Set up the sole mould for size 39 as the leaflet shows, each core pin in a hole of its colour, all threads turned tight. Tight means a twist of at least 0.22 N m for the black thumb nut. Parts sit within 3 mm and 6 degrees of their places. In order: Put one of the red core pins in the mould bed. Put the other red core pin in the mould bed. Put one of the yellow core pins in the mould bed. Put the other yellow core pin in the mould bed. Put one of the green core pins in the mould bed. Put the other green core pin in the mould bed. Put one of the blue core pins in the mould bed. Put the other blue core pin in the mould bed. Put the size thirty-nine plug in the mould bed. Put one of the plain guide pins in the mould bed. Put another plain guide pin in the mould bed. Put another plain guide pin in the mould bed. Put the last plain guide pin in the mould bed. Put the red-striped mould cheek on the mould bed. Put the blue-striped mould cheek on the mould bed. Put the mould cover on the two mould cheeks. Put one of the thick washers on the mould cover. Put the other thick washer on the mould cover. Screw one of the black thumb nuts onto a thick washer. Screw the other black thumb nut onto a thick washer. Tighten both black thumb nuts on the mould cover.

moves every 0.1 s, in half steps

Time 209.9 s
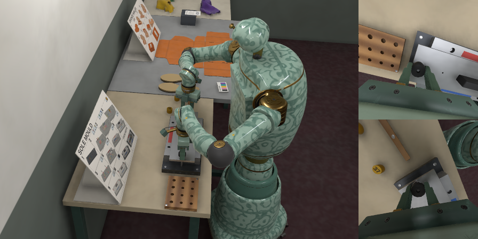C538 R520798647501600499587499450031e523758718 L513796567498600501512500599032e544733501

R503500500500612500500 L501500501500612500500
R503500500500610500500 L501500501500614500500
R503500500500612500500e492478503 L501500501500614500500e504526501
R503500500500612500500 L501500501500614500500
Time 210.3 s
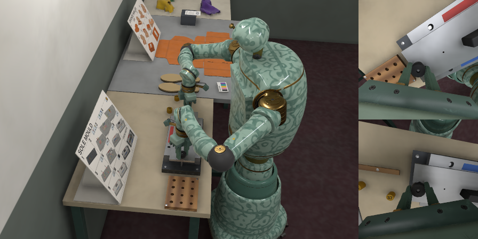C538 R520798647500600499520499402031e521753719 L513797567499600501583500556032e545737501

R503500500500612500500 L501500501499614501500
R503500500500612500500 L501500501499614501500
R503500500499612499500e494482500 L503500503500614500500
R501500499499612499500 L503500503501614501500
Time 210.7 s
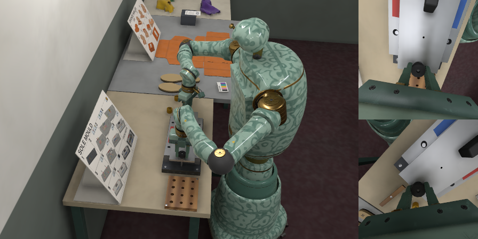C538 R520798647500600499439499421031e520748720 L513797567500600501597501474032e545741501

R501500499500612500500 L503500503501612501500
R501500499500612500500 L503500503500614500500
R501500499500610500500e496484499 L503500503500614500500e504530504
R501500499499612501500 L503500503500614500500
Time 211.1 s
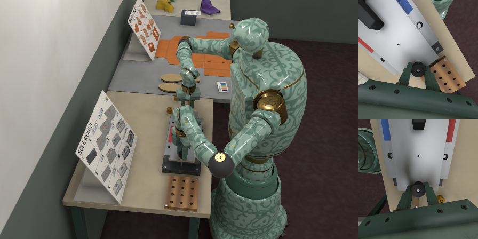C538 R520798647500600500400500495031e518743720 L513797567500600500543500410032e546746502

R501500499499612501500 L503500503500614500500
R501500499500610500500 L504500501500612500504
R501500499500612500500 L503500500500612500500
R501500499499612501500e497488500 L503500500500614500500
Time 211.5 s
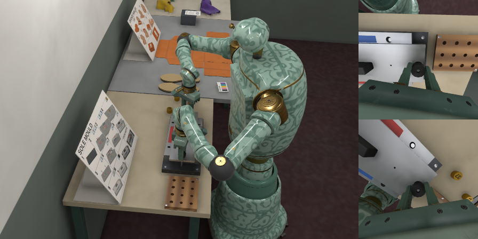C538 R520798647500600500431500572031e517738719 L513797567499600500461500408032e547751503

R501500499499610501500 L503500500500614500500e507532510
R500500500499612499500 L503500500500614500500
R500500500499604499500 L503500500500606500500
R500500500500564500500 L503500500500566500500
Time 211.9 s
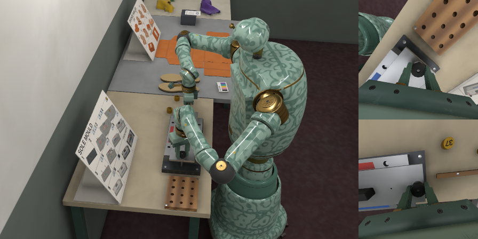C538 R520798647501600500501500600031e516735719 L513797567499600500407499463032e548757505

R500500500500522500500 L503500500500522500500
hold
hold
R500500500499500501512 L503500500500502500512
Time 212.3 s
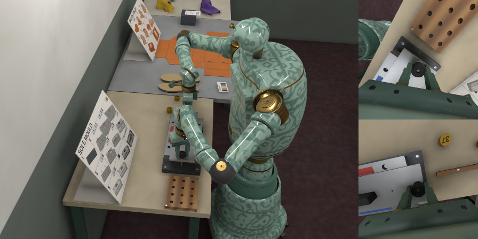C538 R520798647501600500506500600034e516734719 L513797567499600500406499467032e548757505

hold
hold
hold
hold
hold
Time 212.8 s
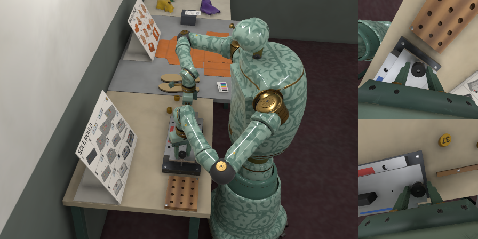C538 R520798647500600500506500600043e516734719 L513797567499600500406499467044e548757505

R503498500500492500500 L500500500500492500500
R501498501500452500500 L500500500500452500500
R500500500501410501500 L500498500500410500500
R500500500501392501500 L500498500500392500500e494478492
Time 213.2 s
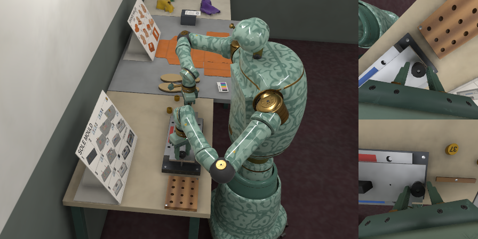C538 R520798647500600500470500596043e517736719 L513797567499600500423499436044e547755504

R501498499500388500500 L500498500500388500500
R503500500500388500500e507524504 L501498501500388500500
R501500501501390501500 L503498500500390500500
R500500500501390501500 L501500499500390500500
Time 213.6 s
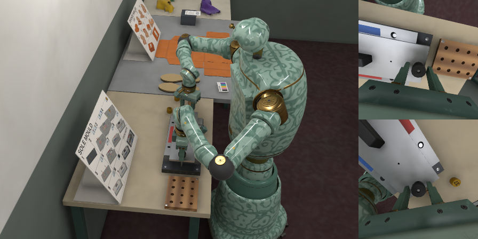C538 R520798647500600500408500540043e518740720 L513797567500600500498500400044e546749503

R500500500500388500500 L500500500501388499500
R500500500500388500500e507524501 L500498500501390499500e499484496
R500498500501390501500 L501498501500390500500
R500498500501388501500 L501500501500388500500
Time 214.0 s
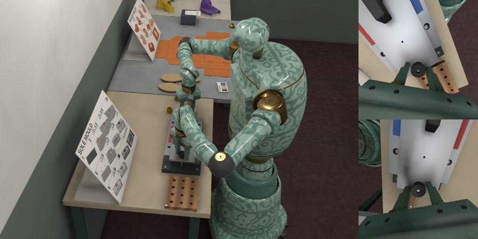C538 R520798647500600499410499457043e519745720 L513797567500600501574501433044e546745501

R501500499500388500500 L500498500500388500500
R503500500500390500500e508526500 L501498499501388499500
R501500501500388500500 L501500499501388499500
R500500500500388500500 L500500500500390500500
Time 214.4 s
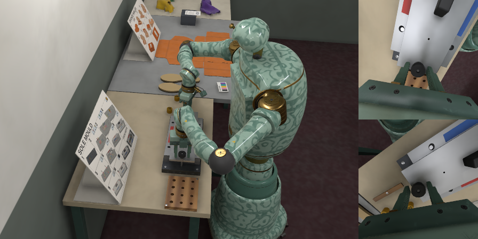C538 R520798647500600499473499404043e520749720 L513797567499600502599501512044e545740500

R501500499500388500500 L501498501499388499500
R500498500500390503500 L501498501501390499500
R501498501500390503500e510528496 L500500500501390499500
R503500500500388500500 L501498499500388500500
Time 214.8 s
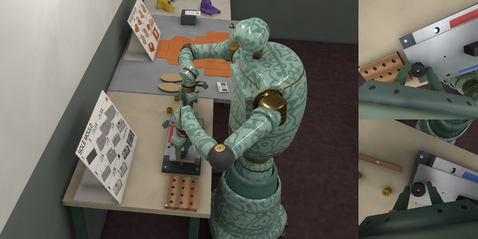C538 R520798647500600499555499417043e522754719 L513797567499600502556500583044e544735500

R500500500500388500500 L500498500500388500500
R500500500500390500500 L501500501501390499500e496488504
R500500500501398501482 L501500501501398499482
R500500500501436501500 L500498500500436500500
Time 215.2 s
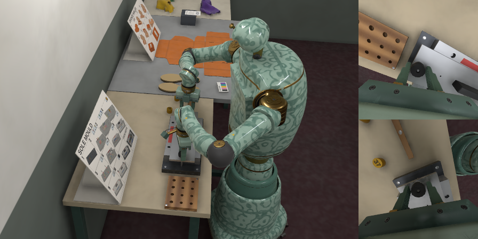C538 R520798647501600500599499485032e524759718 L513797567498600501476499597033e543732501

R501498501500478500500 L500498500500478500500
hold
R501498501500508500492 L500498500500508500491
R501498501500548500500e499494501 L500498500500548500500
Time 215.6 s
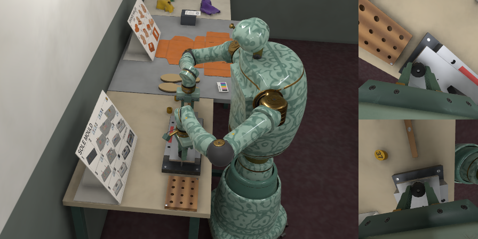C538 R520798647501600500600499493032e524760718 L513797567498600501469499595033e543731501

R501500501500592500500 L500498500500590500500
R501500501500610500500 L501498501500610500500
R501500501499612499500 L501498501500612500500
R501500501499612499500e493480504 L501498501501612501500
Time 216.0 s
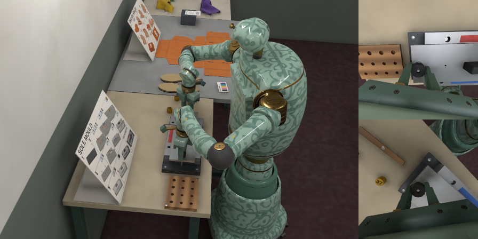C538 R520798647500600499567499425032e522755719 L513797567499600501544499590033e544735501

R501500501500612500500 L501498501500610503500
R501500501500612500500 L501498501499612501500
R503500500500610500500 L501498501499612501500
R501500501499612501500e497482503 L501498501500612503500
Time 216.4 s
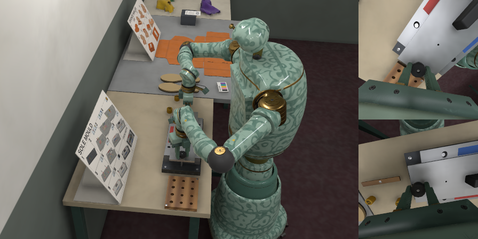C538 R520798647500600500488500401032e520749719 L513797567500600501596500526033e545739501

R503500500499612501500 L501498501500612503500e506526503
R501500499499612501500 L501498501500612503500
R501500499497612500500 L501498501500612503500
R500500500497610500500 L501498501500612503500
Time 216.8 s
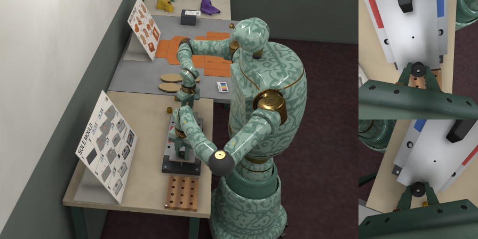C538 R520798647500600500417500445032e519745720 L513797567500600501583500444033e545744501

R500500500500612500500 L501498501501612501500
R501500501500612500500e496486499 L501498501501610501500
R500500500500612500500 L503498500501612501500
R500500500500610500500 L503498500501612501500e507528504
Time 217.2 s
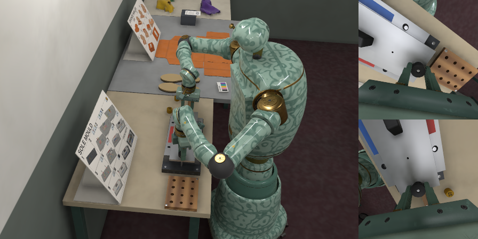C538 R520798647500600500404500527032e518741720 L513797567500600500512500401033e546748502

R500500500500610500500 L503498500501612501500
R500500500500612500500 L503498500500612500500
R500500500500612500500 L503498500500610500500
R500500500500612500500e499486499 L503498500500612500500e509530508
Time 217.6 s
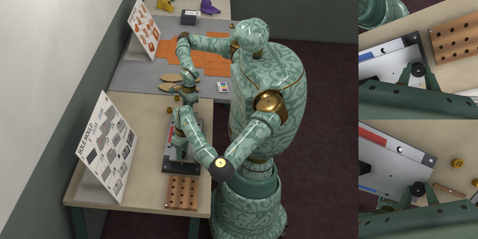C538 R520798647500600500457500590032e516736719 L513797567499600500433499426033e547754504

R500500500500604500500 L503498500500604500500
R500500500500564500500 L503498500500564500500
R500500500500522500500 L501498499500522500500
hold
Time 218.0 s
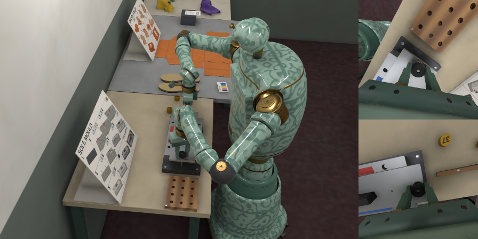C538 R520798647500600500506500600032e516734719 L513797567499600500405499467033e548758505

hold
R500500500500500500511 L501498499500498500511
hold
hold
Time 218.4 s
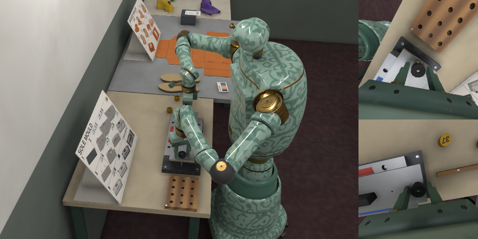C538 R520798647500600500506500600043e516734719 L513797567499600500406499467044e548758505

R501498501
R501498501500492500500 L501500501500492500500
R500498500500452500500 L501500501500452500500
R501500499500410500500 L501500499500410500500
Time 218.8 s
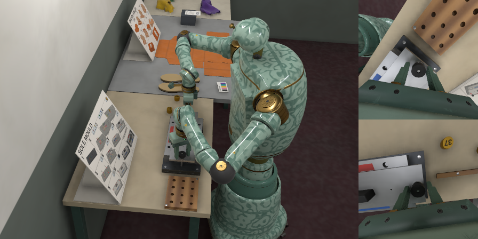C538 R520798647500600500490500599043e516735719 L513797567499600500412499452044e548756505

R503500500500392500500 L501498499500392500500
R501498501500388500500e506524503 L501498501500390500500
R500500500500388500500 L501498501500390500500
R500500500500388500500 L500498500500388500500e498482493
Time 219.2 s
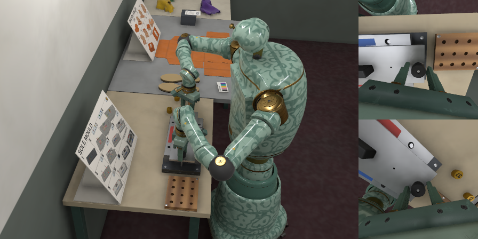C538 R520798647500600500419500558043e517740720 L513797567500600500477500403044e546750503

R500500500501390501500 L500498500501388501500
R501500499501390501500 L503500500500388500500
R501500499500388500500 L501500501501390499500
R500498500500388500500 L500500500501390499500
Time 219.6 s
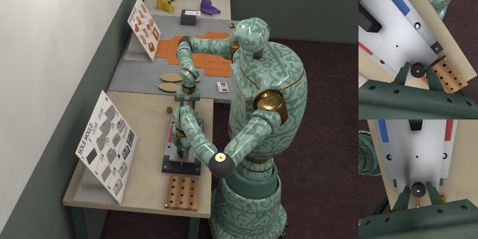C538 R520798647500600500403500477043e518743719 L513797567500600501558501419044e546746502

R501498501500388500500e509524503 L500498500500388500500
R503500500500388500500 L501498501500388500500
R501500501500390500500 L501498501500388500500
R500500500501390501500 L500500500501390499500
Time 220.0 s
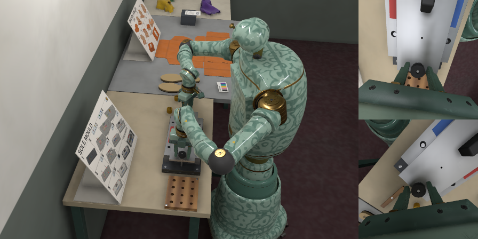C538 R520798647500600499454500411043e520748720 L513797567499600501600501491044e545741501

R501500499499390501500e507526498 L501500499501390499500e500488497
R501498499500388500500 L501498499500390500500
R501498501501388501500 L501498501500390500500
R500500500500388500500 L500498500500388500500
